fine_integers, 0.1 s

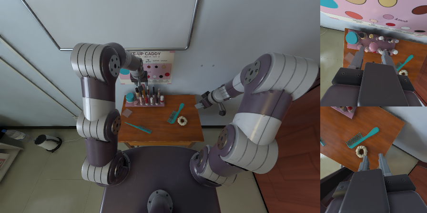R 411 -242 948, 29 26 -92, 64 -77 -1, 31. L 552 120 986, 34 1 -94, 2 -100 0, 53. Base. Head 0 57. Camera 12 -1 1548, 54 0 -84, 0 -100 0
41138,-24226,94783,-27681,-9969,-5520,3107,55178,12002,98597,-30902,-240,-5471,5319,0,0,0,9,9985

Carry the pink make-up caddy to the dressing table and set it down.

41140,-24241,94773,-27679,-9975,-5513,3107,55359,11955,97720,-30898,-237,-5472,5319,1,-2,1,26,9973
